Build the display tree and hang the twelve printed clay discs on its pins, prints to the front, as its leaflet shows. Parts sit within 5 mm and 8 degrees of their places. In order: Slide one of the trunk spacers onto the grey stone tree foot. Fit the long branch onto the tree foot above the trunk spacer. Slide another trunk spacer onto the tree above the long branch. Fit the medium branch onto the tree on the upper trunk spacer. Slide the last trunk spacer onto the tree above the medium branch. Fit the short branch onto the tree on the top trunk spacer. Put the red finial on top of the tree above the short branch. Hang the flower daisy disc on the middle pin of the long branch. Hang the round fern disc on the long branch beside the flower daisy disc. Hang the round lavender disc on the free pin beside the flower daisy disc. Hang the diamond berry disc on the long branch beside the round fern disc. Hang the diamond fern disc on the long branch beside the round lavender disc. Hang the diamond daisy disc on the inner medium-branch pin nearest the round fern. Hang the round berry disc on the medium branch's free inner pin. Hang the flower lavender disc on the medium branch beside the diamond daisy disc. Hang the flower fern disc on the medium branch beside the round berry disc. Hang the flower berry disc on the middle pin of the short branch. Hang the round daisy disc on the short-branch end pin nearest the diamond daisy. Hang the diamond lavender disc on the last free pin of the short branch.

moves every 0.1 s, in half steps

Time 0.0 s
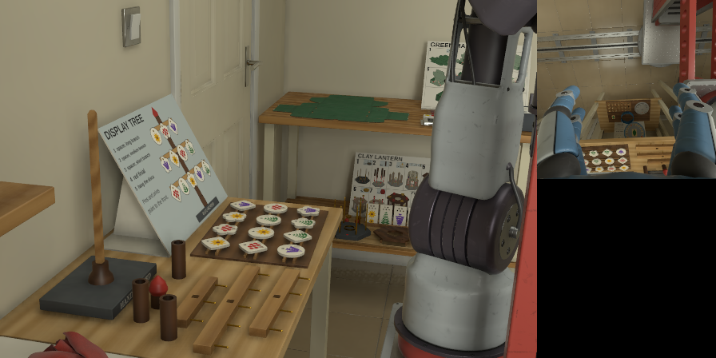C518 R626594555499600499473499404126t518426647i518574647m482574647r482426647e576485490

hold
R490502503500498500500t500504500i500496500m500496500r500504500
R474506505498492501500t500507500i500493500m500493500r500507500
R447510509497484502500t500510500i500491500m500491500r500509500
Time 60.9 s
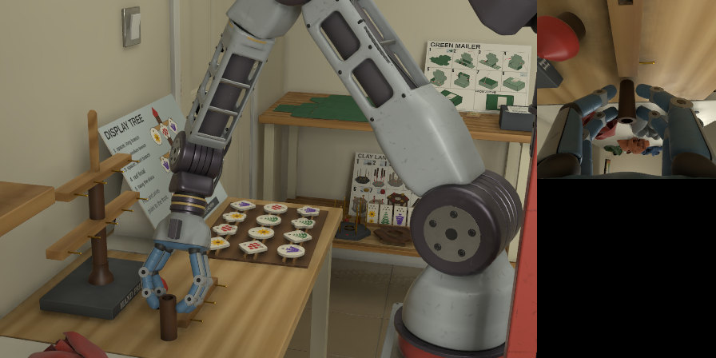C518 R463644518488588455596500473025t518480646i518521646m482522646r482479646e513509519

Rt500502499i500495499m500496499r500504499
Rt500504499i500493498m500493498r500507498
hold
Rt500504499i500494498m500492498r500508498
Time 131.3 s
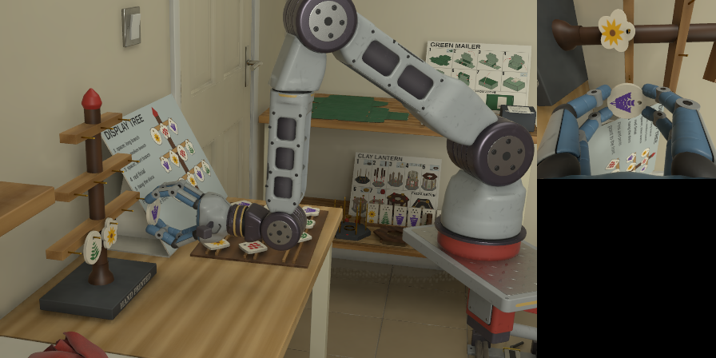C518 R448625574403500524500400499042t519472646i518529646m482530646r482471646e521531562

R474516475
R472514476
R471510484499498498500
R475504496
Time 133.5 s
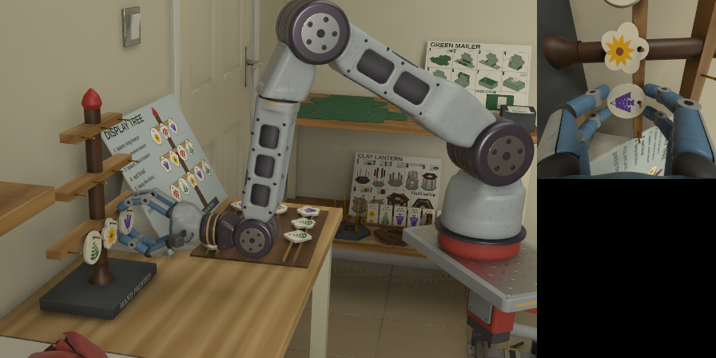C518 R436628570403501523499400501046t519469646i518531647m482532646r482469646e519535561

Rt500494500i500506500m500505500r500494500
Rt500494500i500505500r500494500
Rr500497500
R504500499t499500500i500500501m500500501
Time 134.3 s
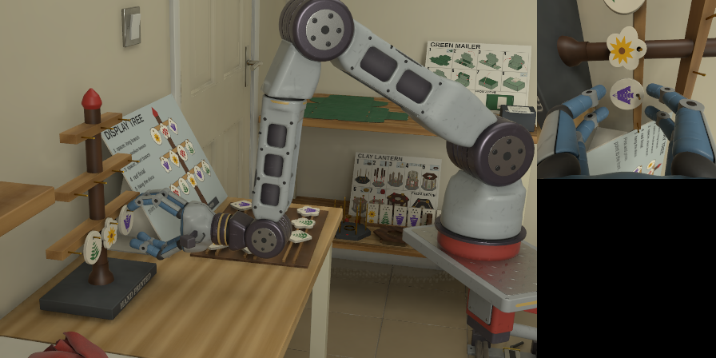C518 R443628569403504522496400501055t519464646i518536647m482536647r482464647e521532560

R557502517491496467500
R548504522490496463500
R543502525487496462500
R543502528484498462500
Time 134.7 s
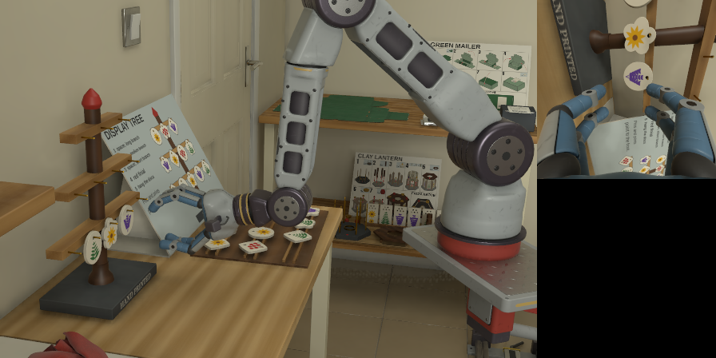C518 R454630573406529518472404508055t519464646i518536647m482536647r482464647e531519566

R544502530484498462500
R545502531486498461500
R548502534487500462500
R546502536487500462500
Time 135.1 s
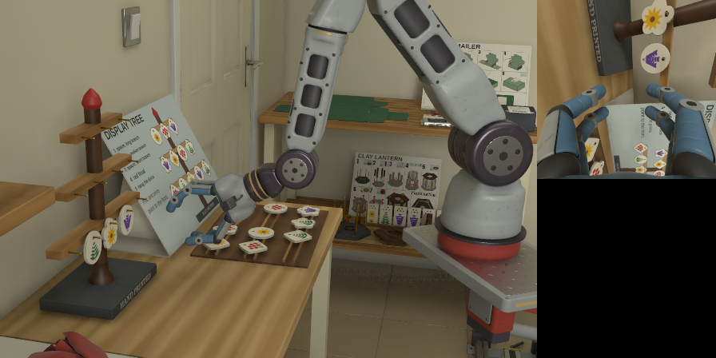C518 R464631579417554513448416517055t519464646i518536647m482536647r482464647e543506574

R547504537487500462500
R546502538489502461500
R546504538490502460500
R545504537490502460500
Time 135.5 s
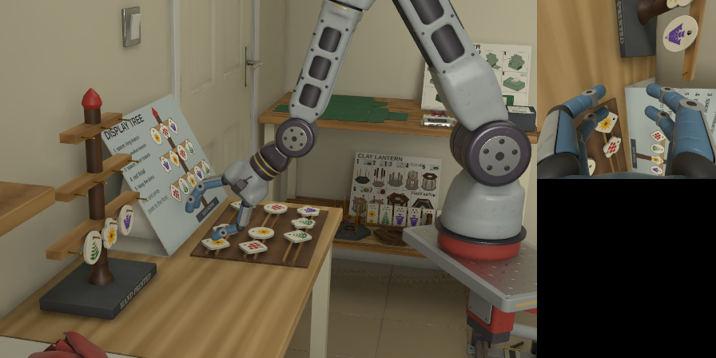C518 R474632587434575509429434524055t519464646i518536647m482536647r482464647e553499582

R545508537490500460500
R543510535492500459500
R541512535493502460500
R540514530493502460500
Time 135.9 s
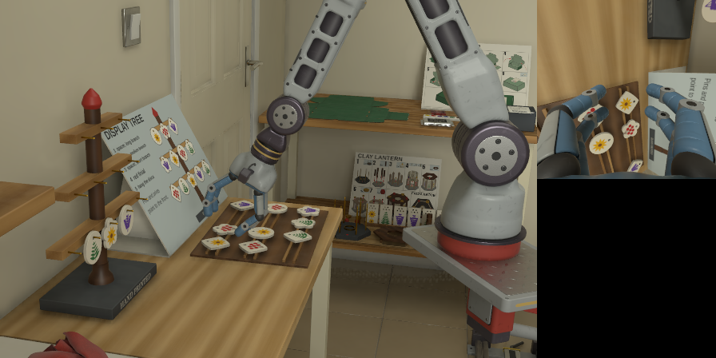C518 R483634593457590504414458527055t519464646i518536647m482536647r482464647e558496586

R538518531495500459500
R534522529496498458500
R532528526497498460500
R529532523499500461500
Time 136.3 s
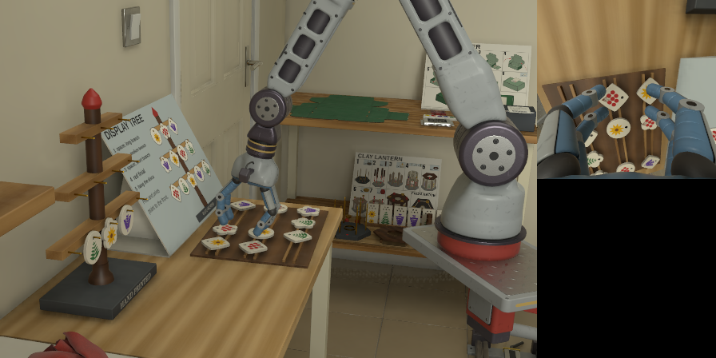C518 R491639599484599501405484528055t519464646i518536647m482536647r482464647e554499590

R523534518500500470500
R514534509499500478500
R508522504
hold
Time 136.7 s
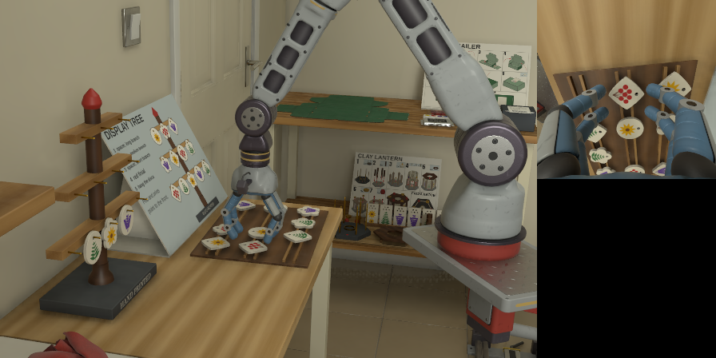C518 R495645601500600500404500528055t519464646i518536647m482536647r482464647e547503593

hold
hold
hold
R501514502t500501500i500498500m500498500r500502500
R501528502t500505499i500493499m500493499r500507499
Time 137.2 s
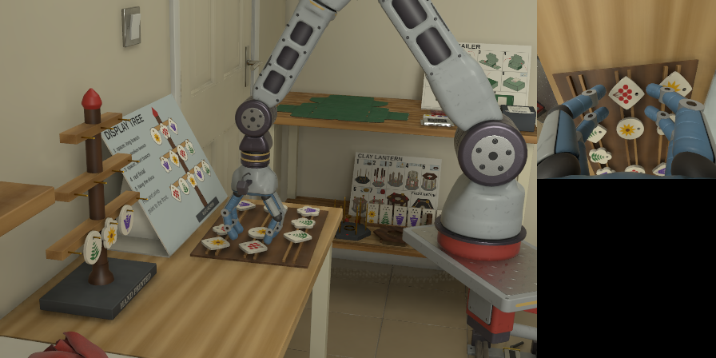C518 R495646601500600500404500528055t519464646i518535647m482535647r482465647e547504593

R501536502t500501500i500499500m500499500r500501500
R501532502t500503500i500497500m500497500r500503500
R501522502t500505500i500495500m500496500r500504500
R500508500t500509500i500495500r500507500
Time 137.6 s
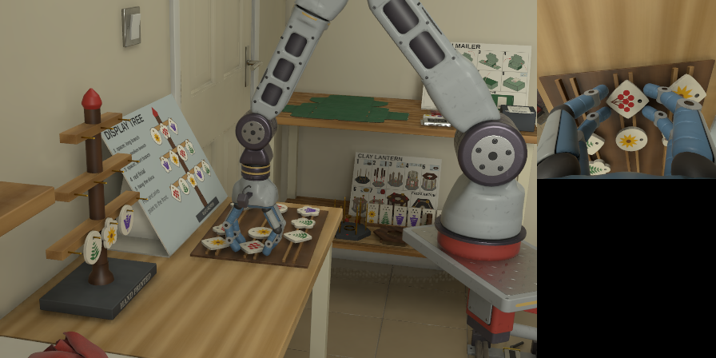C518 R496652602500600500404500528046t519469646i518531647m482531646r482469646e542507594

Rt500504500i500495500m500495500r500504500
Rt500504500i500495500m500496500r500504500
Rt500503500i500495500m500496500r500504500
Rt500501500i500498500m500499500r500501500
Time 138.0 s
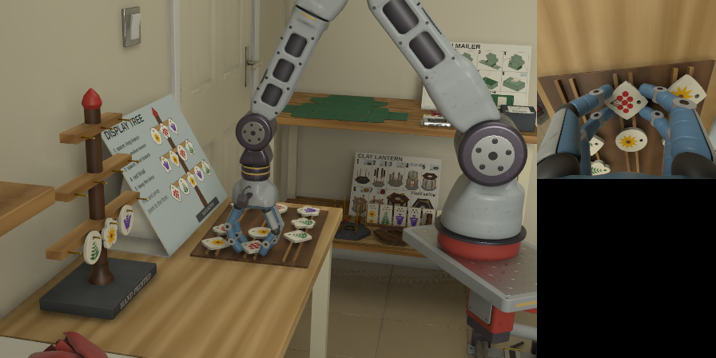C518 R496652602500600500404500528035t519475646i518526647m482526647r482474647e542507594

Rt500503499i500494498m500494498r500506498
Rt500507498i500489497m500488497r500511497
Rt500508497i500487496m500487496r500513496
R499490498m500489497
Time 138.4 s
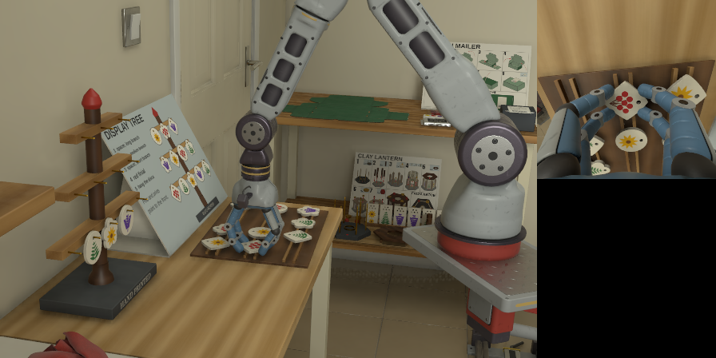C518 R496652602500600500404500528031t519476646i518524646m482524646r482475646e542507594

R498472497500500503500
R492454486501498512500
R481444467499496523500t499506499
R470446450499496533500
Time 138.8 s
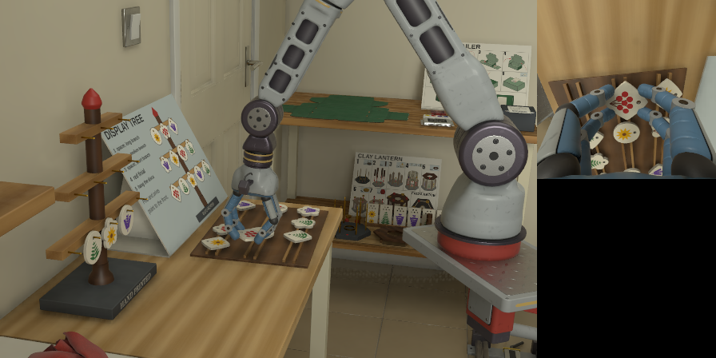C518 R493643597489599500404489526031t519477646i518524646m482523646r482475646e549502591

R467458442499498538500
R466468441500498540500
R462472439503498540500
R458474434504496542500
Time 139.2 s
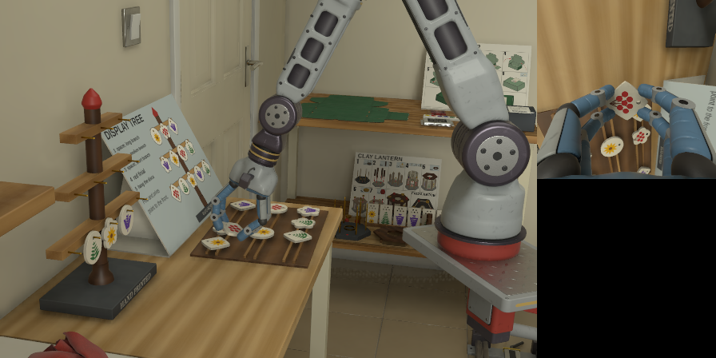C518 R484636585462593500410463524031t518477646i518524646m482523645r482475646e557497585

R455478429504496542500
R453480423505496541500
R452482421507496540500
R451484420510494540500
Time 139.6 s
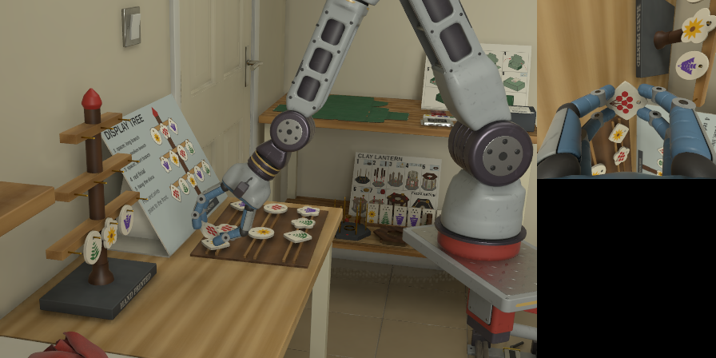C518 R474632571438578503424439520030t518477646i518524646m482522645r482475646e556498576

R451486420511496539500
R452488418513496540500m500492498
R451486420513498540500
R451488420514498539500
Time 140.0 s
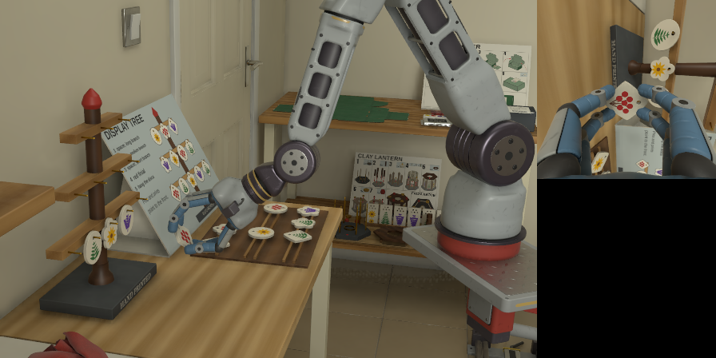C518 R463628554419558508443419512030t518478646i518524646m482522645r482475646e549503563

R451488420514500539500
R452492421514502539500
R454492424514504539500
R454494427511504539500
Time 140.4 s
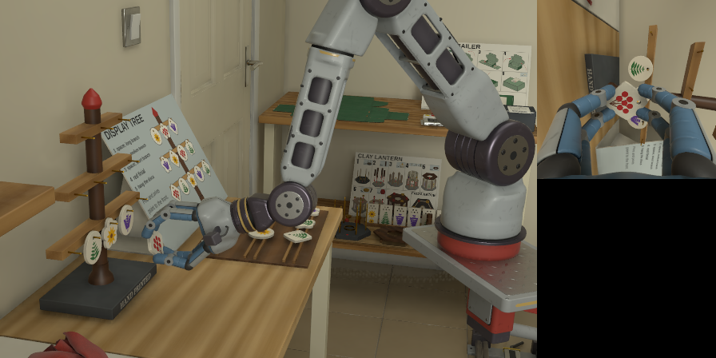C518 R453626539407533514467406503030t518478646i518524646m482521645r482475646e541514548

R452492431511506539500
R448496436509508538500m500494498r500513496
R445498439506510538500i500488496
R446500450501510532500
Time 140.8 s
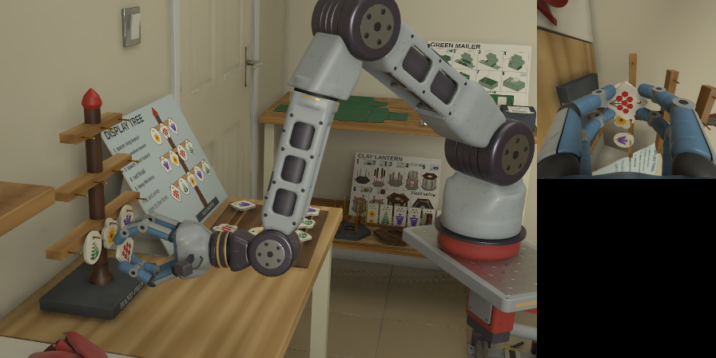C518 R442624526402507521492400499029t518479646i518524646m482521645r482475646e534530535

R452502466498508521500m500495499r500512497
R465502483497504512500i500489497
R482502493499500506500
Ri500488497
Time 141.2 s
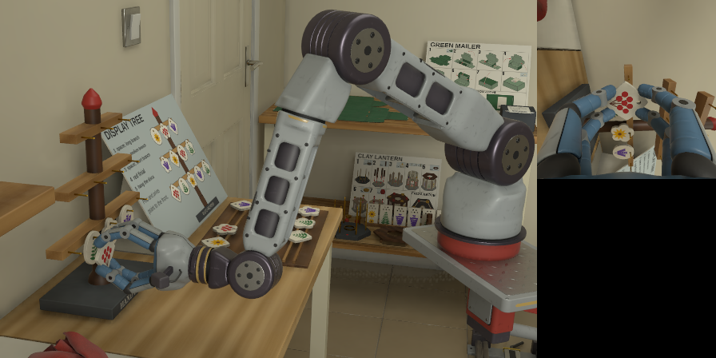C518 R436624523403500523500400500028t518479645i518524646m482520645r482475646e530538531

hold
Rr500513497
hold
Ri500488496
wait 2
R490506490i500489497r500512497
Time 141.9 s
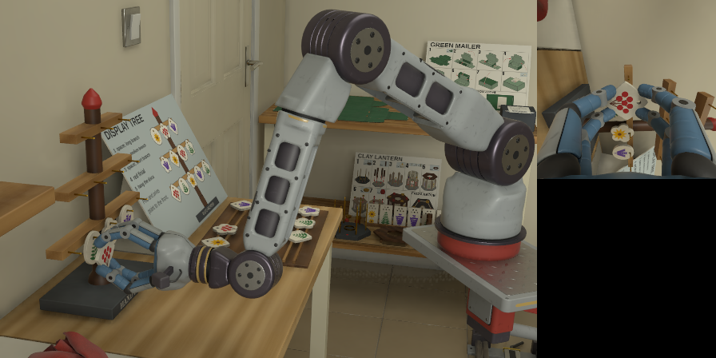C518 R436624523403500523500400500028t518479645i518524646m482520645r482475646e530538531

R482512479
R473516473500502500500i500488497r500512496
R472514476i500488496r500513496
R472510486
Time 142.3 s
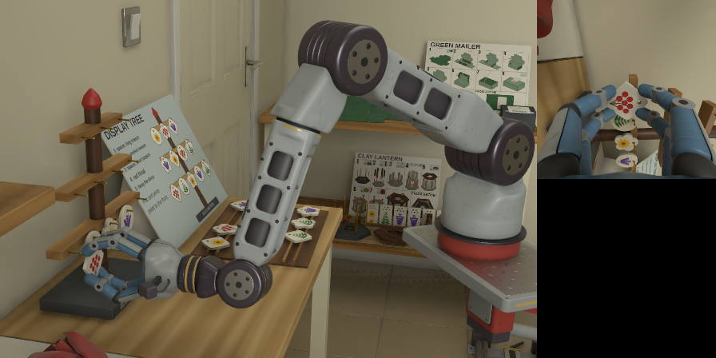C518 R431627519403500524500400500029t518479645i518524646m482521645r482476646e528543528

R476504498r500512497
R478500507i500489497
R478500507
R478498507t500503499i499488497r499513496
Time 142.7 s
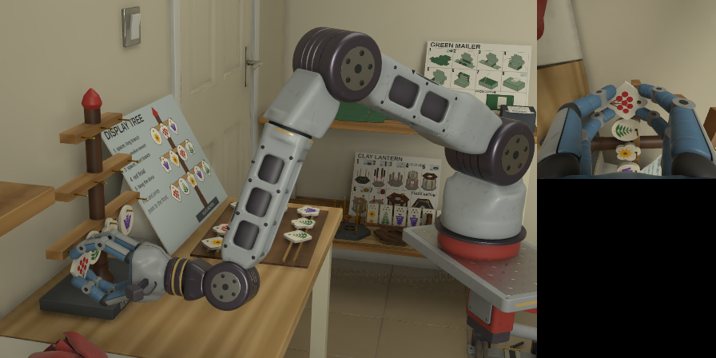C518 R427628519403500524500400500028t518479645i518524646m482520645r482475646e526545529

R479500505
R487500502i499488496
R496502501
Ri499488496m499496499r499512496
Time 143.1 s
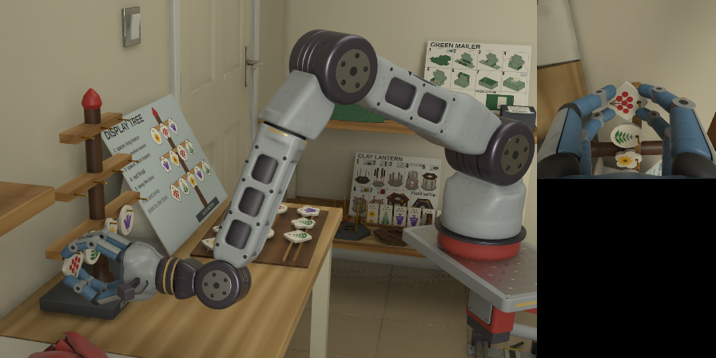C518 R424628520403500524500400500028t518479645i518524646m482520645r482476646e525546530

Ri499489497m499496499r499512496
Ri499489497m499496499r499512496
Ri499489497m499496499r499512496
Rm499496499
Ri499488497m499496499
Ri499488497m499496499r499512497
Rm499496499r499512497
Ri499488496m499496499r499512496
Rt500501499i500494498m500498499r500506498
Rt500501500i500500501m500500501r500501500
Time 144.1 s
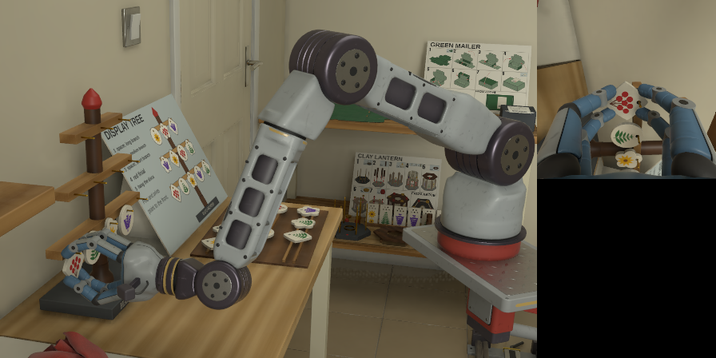C518 R424628520403500524500400500029t518479645i518524646m482521645r482475646e525546530

Rt500499500i500501500m500501500r500499500
hold
Rt500499500i500500499m500501499r500499500
Rt500499500i500501500
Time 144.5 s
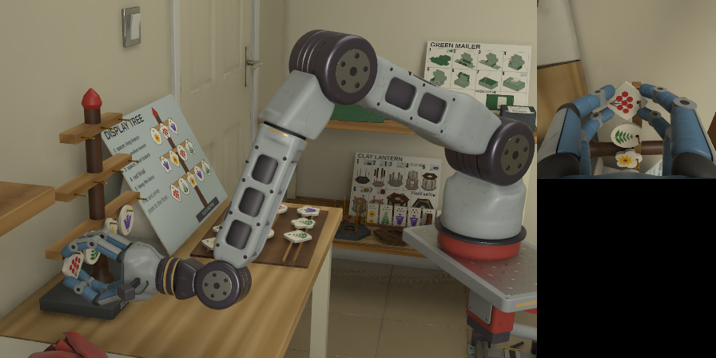C518 R424628520403500524500400500032t519477645i518526646m482523646r482473646e525546530

Rt500495500i500505500m500505500r500495500
Rt500490500i500509500m500510500r500492500
Rt500489500m500511500r500491500
Rt500494501i500503501m500506501r500496501
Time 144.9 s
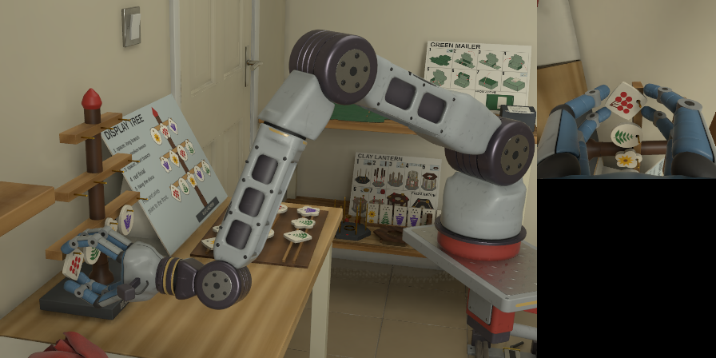C518 R424628520403500524500400500049t519468646i518533646m482532646r482466646e525546530

Rt500499501m500501501r500500501
Ri500499500r500502500
Rr500502500
Rt500501500
R510500497t500498500i500503500m500503500r500498500
R530500493
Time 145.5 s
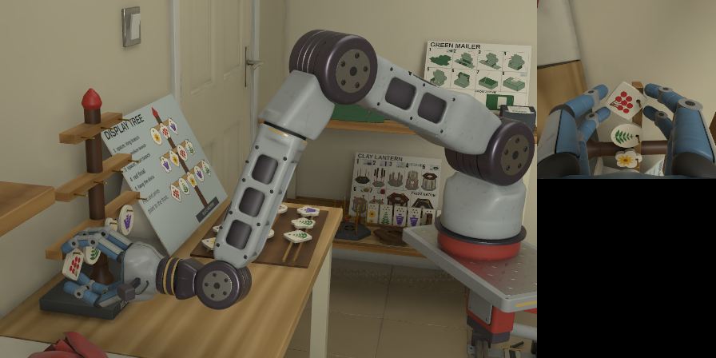C518 R424628520403500524500400500051t519467647i518533646m482533647r482466647e526546530

R553500498502498496500
R572498516507496485500t500499500
R583496541508492474500
R582496561505490466500
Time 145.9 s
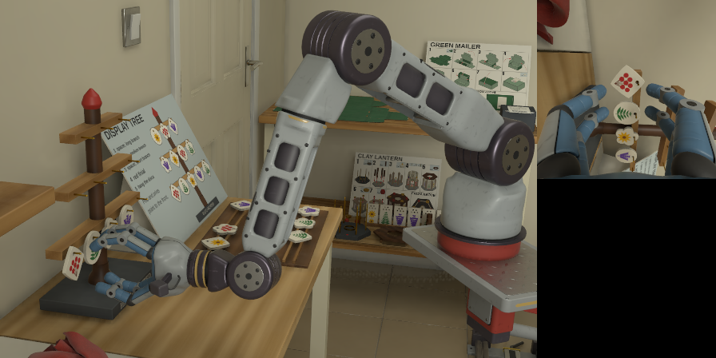C518 R438628522403508521491400497055t519465647i518536647m482536647r482465647e531536531

R576498576503490463500
R572498584501492462500
R570498588497492460500
R571500592495494459500
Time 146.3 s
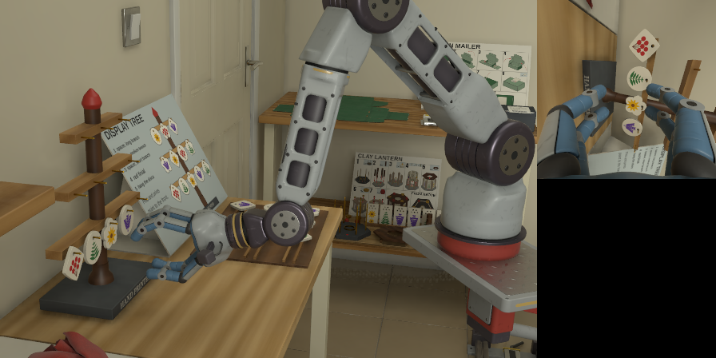C518 R453628538407533514466406495055t519465647i518536647m482536647r482465647e539518545

R570500595496496461500
R570502595494498462500
R571502592493500463500
R571504592493500463500
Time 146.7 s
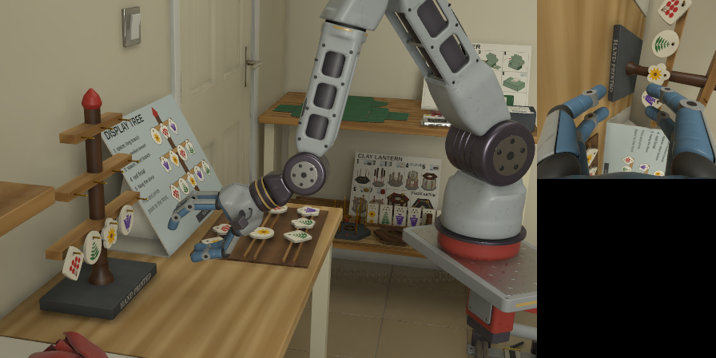C518 R468629557418557511443418498055t519465647i518536647m482536647r482465647e549504561

R571506592493502463500
R571506592493502463500
R572508591493504463500
R574508590493504463500
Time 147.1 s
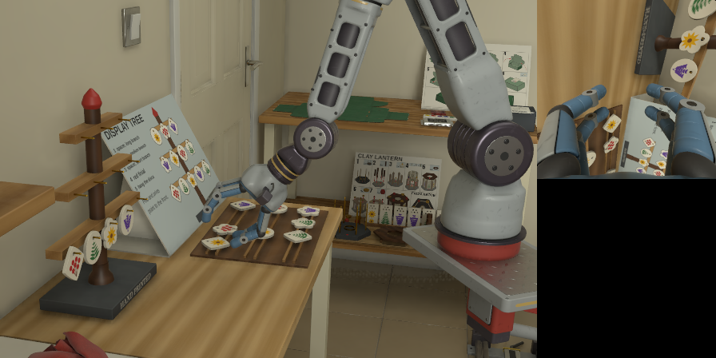C518 R483631575435576508424435502055t519465647i518536647m482536647r482465647e560496576

R574510590493506463500
R574510590494506462500
R570514588493506460500
R567516587495506459500
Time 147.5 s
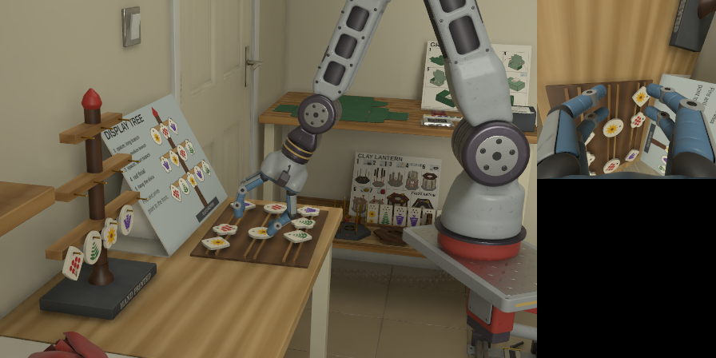C518 R499633592457590505410457508055t519465647i518536647m482536647r482465647e568492585

R564518587495506459500
R562522584495506459500
R558528579496506461500
R555536574495508464500
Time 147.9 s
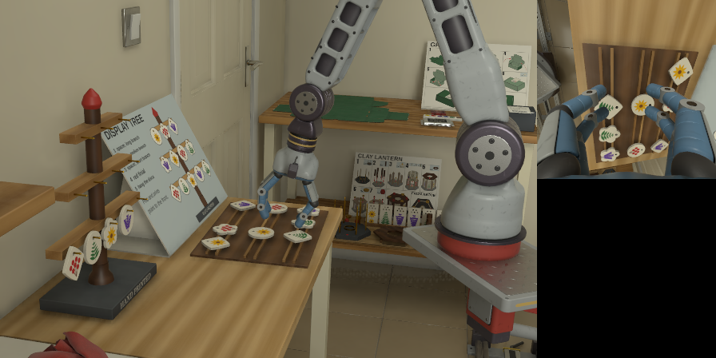C518 R513637609484599502402484513055t519465647i518536647m482536647r482465647e567493594

R544540560496510471500
R527540540497508480500
R511530519499504488500
R503516508
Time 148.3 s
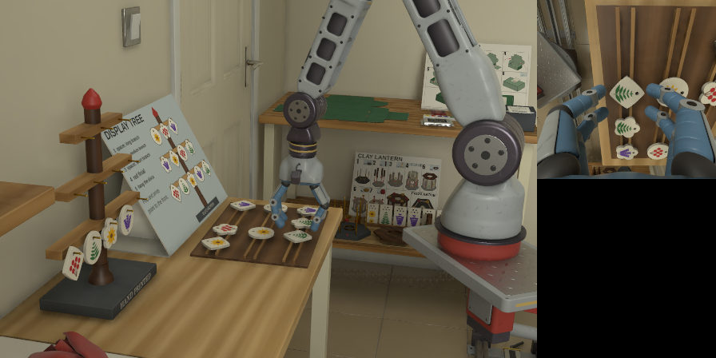C518 R520645617499600500402500518055t519465647i518536647m482536647r482465647e560497601

hold
R497500500500500500500
R497500500
hold
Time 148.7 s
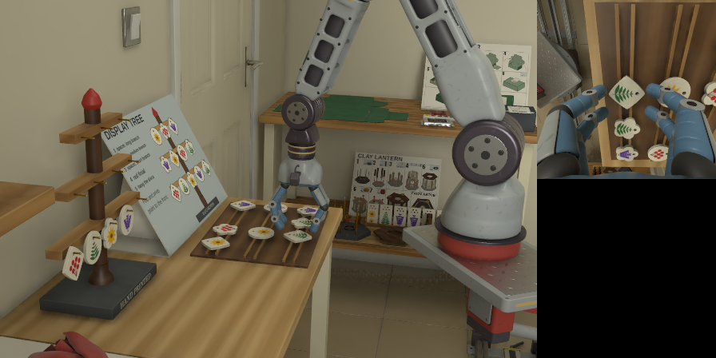C518 R520645618500600500402500518055t519465647i518536647m482536647r482465647e559498602

hold
R500514500t500501500i500498500m500498500r500502500
R497528500500502500500t500505499i500493499m500493499r500507499
R497536500t500501500i500499500m500499500r500501500
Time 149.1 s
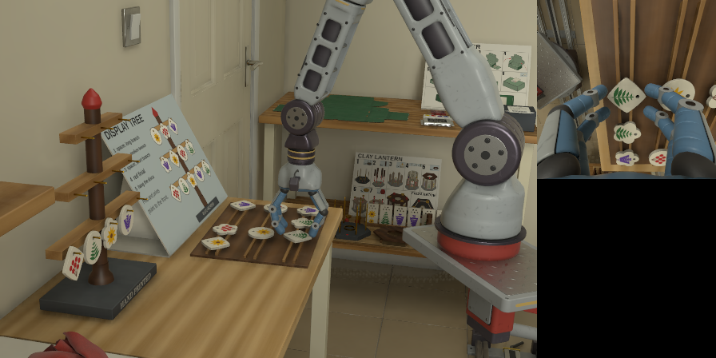C518 R520649618500600500402500519049t519467646i518532646m482532646r482468646e557499603

R499532498t500503500i500497500m500497500r500503500
R500520500t500505501i500496501m500496501r500504501
Rt500509500i500493500m500493500
R500500500t500505500i500495500m500495500r500505500
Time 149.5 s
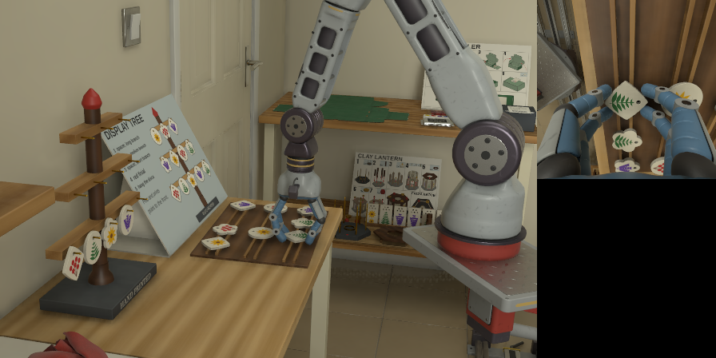C518 R519652618500600500402500519038t519474647i518528647m482528647r482472647e553502604

Rt500505500i500495500m500495500r500506500
Rt500502499i500498499m500497499r500503499
Rt500505498i500493498m500492498r500507498
Rt500508497i500488496m500487496r500511496
Rt500509498i500488497r500512497
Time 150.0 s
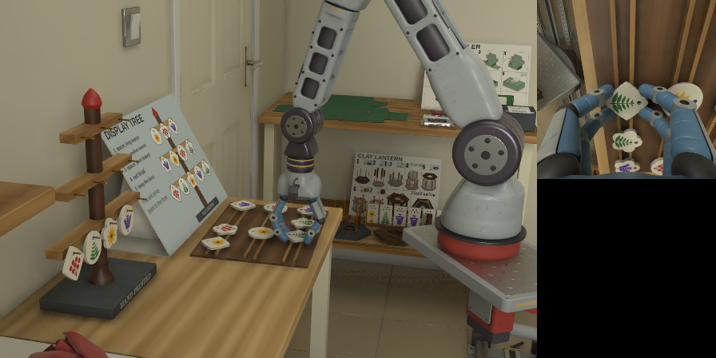C518 R519652617500600500402500519032t519476646i518524646m482525646r482475646e553502604

Rm500488497
R500490500m500489497r500511497
R497472500500500503500
R488456497503500510500i500489497
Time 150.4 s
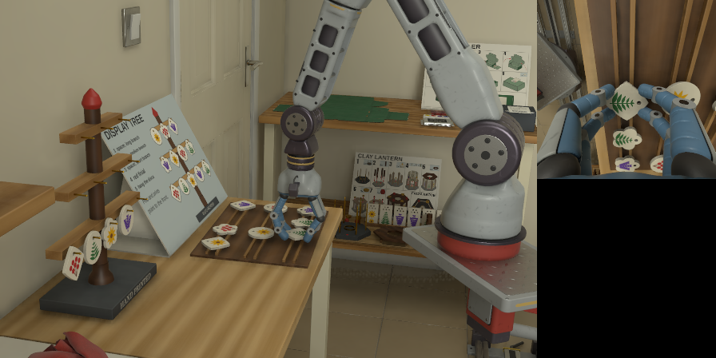C518 R519650617499600500402500519031t519477646i518524646m482524646r482476646e555500603

R473448490508498521500
R458450484511498532500
R451456481512498536500
R449466481510500537500
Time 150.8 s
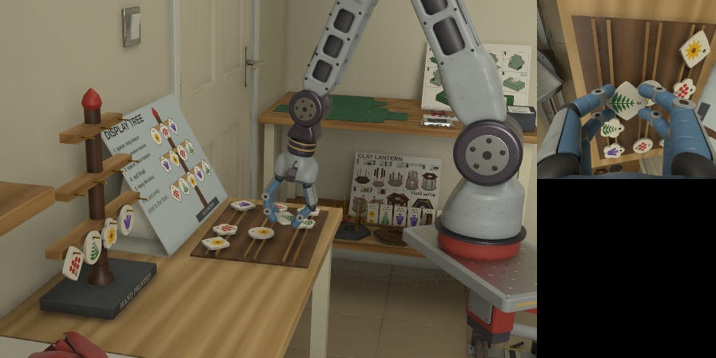C518 R511640615481598506404480518031t519477646i518524646m482524646r482476646e564494597

R446470480510500537500
R443474480510500540500
R442478478510500540500
R439480475509500538500
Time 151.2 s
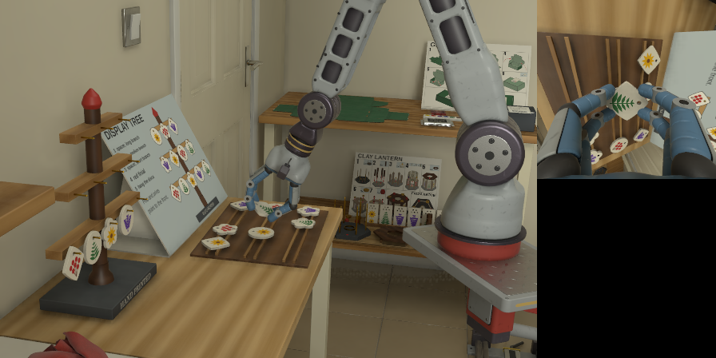C518 R499635611455588513413454515030t519478646i518524646m482523646r482476646e566493593

R441484477509500538500
R441486477507500540500
R441490474507500540500
R443490473507500540500
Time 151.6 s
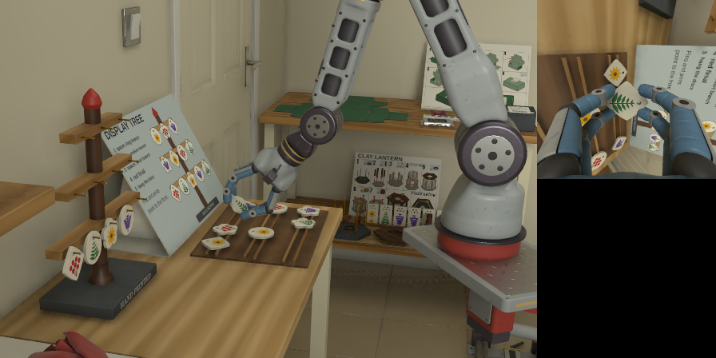C518 R486631607434573518428432512030t519478646i518524646m482523646r482476646e559496590

R444490474507500540500
R447490475507500540500
R447490475507500540500
R451490477507500540500
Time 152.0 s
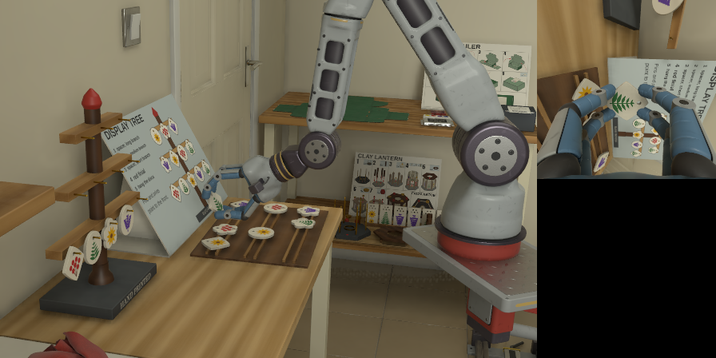C518 R475628602417552521449414509029t519478646i518524646m482522645r482476646e546504587

R453490477507500540500
R456492478507500540500
R456492480507500540500i501488497m501492498r501512497
R454494482507500540500
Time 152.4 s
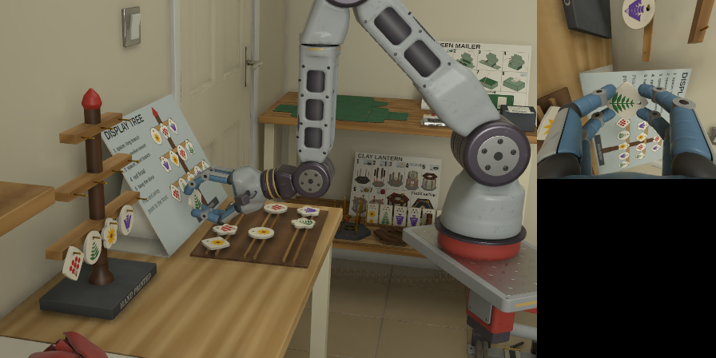C518 R465626598406527523474404504029t519479646i518524646m482522645r482476646e532515583

R453496483507500540500
R454500484506500535500
R458500491505500526500t499505498i501490497m501494498r501511497
R469500495502500516500
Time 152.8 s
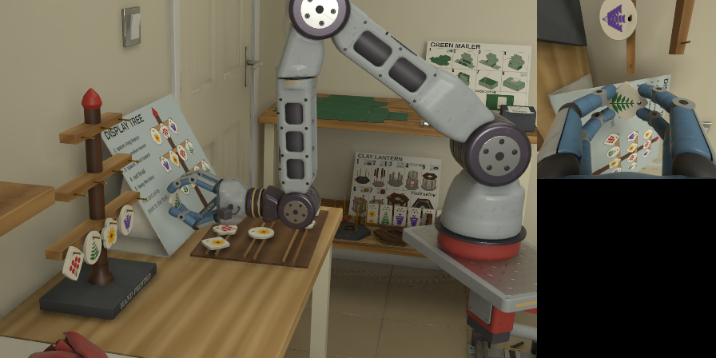C518 R456625595403503524497400500028t519479646i518524646m482521645r482475646e521528580

R485500496
Ri501489497m501494499r501512497
hold
Ri501488496m501493498r501512496
